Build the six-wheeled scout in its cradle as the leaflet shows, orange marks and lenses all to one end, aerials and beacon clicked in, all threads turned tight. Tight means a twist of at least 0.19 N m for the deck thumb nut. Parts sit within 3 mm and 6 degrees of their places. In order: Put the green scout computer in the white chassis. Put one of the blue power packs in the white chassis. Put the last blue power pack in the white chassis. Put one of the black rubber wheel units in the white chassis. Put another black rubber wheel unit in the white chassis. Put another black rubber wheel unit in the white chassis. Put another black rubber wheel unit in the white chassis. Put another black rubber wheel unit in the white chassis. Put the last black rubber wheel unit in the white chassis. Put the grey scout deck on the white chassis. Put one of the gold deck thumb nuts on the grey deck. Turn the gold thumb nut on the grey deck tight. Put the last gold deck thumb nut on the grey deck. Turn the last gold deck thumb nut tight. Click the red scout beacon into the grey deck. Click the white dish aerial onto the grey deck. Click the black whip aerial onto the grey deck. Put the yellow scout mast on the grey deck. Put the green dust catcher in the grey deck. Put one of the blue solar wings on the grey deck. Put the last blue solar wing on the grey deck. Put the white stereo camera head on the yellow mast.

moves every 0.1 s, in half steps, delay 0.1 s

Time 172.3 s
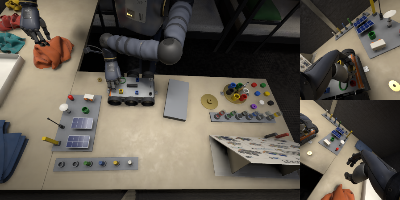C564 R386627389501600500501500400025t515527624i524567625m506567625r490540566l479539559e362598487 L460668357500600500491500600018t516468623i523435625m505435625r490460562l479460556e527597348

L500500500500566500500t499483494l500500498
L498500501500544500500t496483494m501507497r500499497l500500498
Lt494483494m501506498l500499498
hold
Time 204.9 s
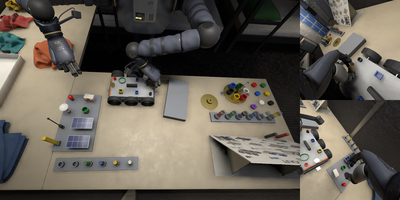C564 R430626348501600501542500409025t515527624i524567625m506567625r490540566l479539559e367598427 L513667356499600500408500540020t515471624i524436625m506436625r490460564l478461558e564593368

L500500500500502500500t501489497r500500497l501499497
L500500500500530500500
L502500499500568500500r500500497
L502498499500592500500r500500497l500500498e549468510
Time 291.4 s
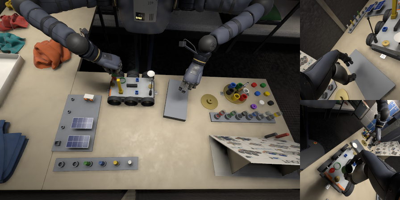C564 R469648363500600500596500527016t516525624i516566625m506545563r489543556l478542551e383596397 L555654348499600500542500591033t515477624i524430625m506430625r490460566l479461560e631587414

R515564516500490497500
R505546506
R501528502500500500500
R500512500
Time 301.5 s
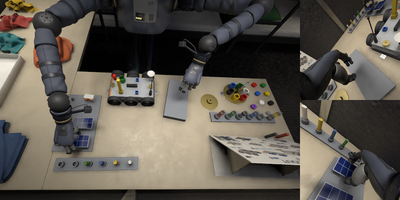C564 R427672281500600499500499400051t515512625i524579626m507579625r490540560l479540555e406598379 L555654348499600500542500591033t515477624i524430625m506430625r490460566l479461560e631587414

R501478502r500501497l500501498
R501486502
hold
Rr499501499l500501498
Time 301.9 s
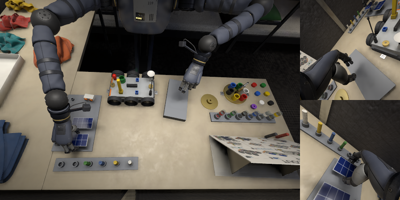C564 R428670281500600499500499400051t515512625i524579626m507579625r490541557l478541552e405597379 L555654348499600500542500591033t515477624i524430625m506430625r490460566l479461560e631587414

hold
R503496500
R518482501r500502499
R540468502
R572462506
R598462514
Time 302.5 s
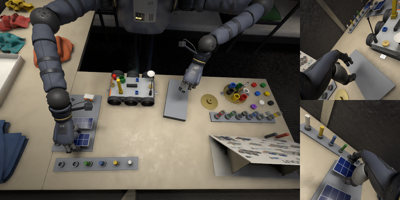C564 R434665281500600499500499400051t515512625i524579626m507579625r490543556l478542551e408593378 L555654348499600500542500591033t515477624i524430625m506430625r490460566l479461560e631587414

R610464525
R610468535
R607474547
R603478558
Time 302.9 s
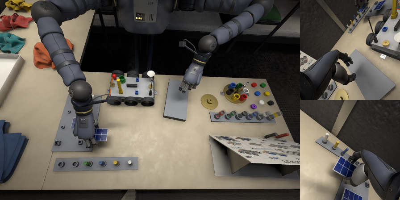C564 R457658287500600499500499400051t515512625i524579626m507579625r490543556l478542551e414585376 L555654348499600500542500591033t515477624i524430625m506430625r490460566l479461560e631587414

R596480569e529460497
R591482578
R581484589
R572488596
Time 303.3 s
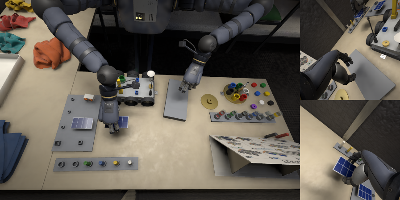C564 R478654303500600499500499400051t515512625i524579626m507579625r490543556l478542551e419577377 L555654348499600500542500591033t515477624i524430625m506430625r490460566l479461560e631587414

R558492605503502500500e513466507
R549496609e515466509
R538500608e509474508
R526504602e505482506
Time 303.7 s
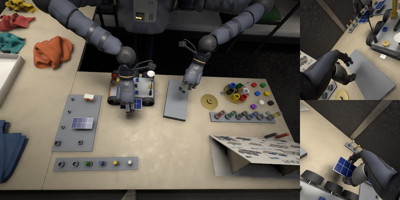C564 R491652326500600499499499400051t515512625i524579626m507579625r490543556l478542551e422570378 L555654348499600500542500591033t515477624i524430625m506430625r490460566l479461560e631587414

R515508586e505488503
R507512566e506494501
R502516544
R502514524
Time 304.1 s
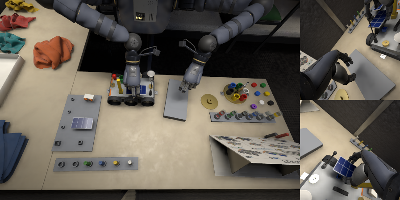C564 R494654343500600499499499400051t515512625i524578626m507579625r490543556l478542551e423569379 L555654348499600500542500591033t515477624i524430625m506430625r490460566l479461560e631587414

R500510510
hold
hold
hold
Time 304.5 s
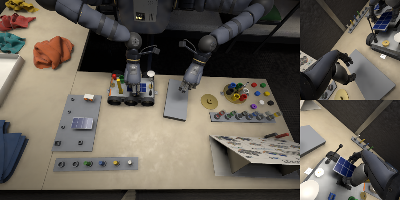C564 R494656345500600500499500400051t515512625i524578626m507579625r490543556l478542551e423569378 L555654348499600500542500591033t515477624i524430625m506430625r490460566l479461560e631587414

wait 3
R498504501498500501500
R498510501
R500512500
R500512500
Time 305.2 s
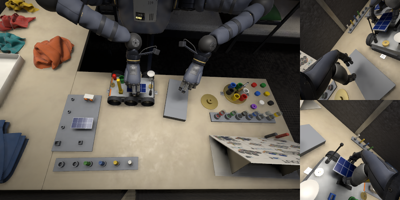C564 R494658345499600499499499400051t515512625i524578626m507579625r490543556l478542551e423570378 L555654348499600500542500591033t515477624i524430625m506430625r490460566l479461560e631587414

R500512500
R500510500
R500506500
hold
